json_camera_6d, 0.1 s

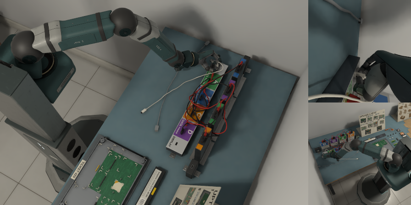R 300 -160 1615, 76 58 29, 51 -81 29, 0, tips 15 35 106, 18 56 108, 7 45 62. Base. Camera 1431, -7 -44 -89
{"arm": {"position": [0.300, -0.160, 1.615], "rotation": [-0.403, 0.071, 0.913, 0.507, -0.813, 0.286], "gripper": 0.000, "thumb": [0.015, 0.035, 0.106], "index": [0.018, 0.056, 0.108], "middle": [0.007, 0.045, 0.062]}, "base": [0.000, 0.000, 0.000]}

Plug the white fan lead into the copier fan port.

{"arm": {"position": [0.300, -0.160, 1.613], "rotation": [-0.416, 0.101, 0.904, 0.499, -0.806, 0.319], "gripper": 0.000, "thumb": [0.019, 0.046, 0.101], "index": [0.020, 0.045, 0.102], "middle": [0.007, 0.045, 0.062]}, "base": [0.000, 0.000, 0.000]}
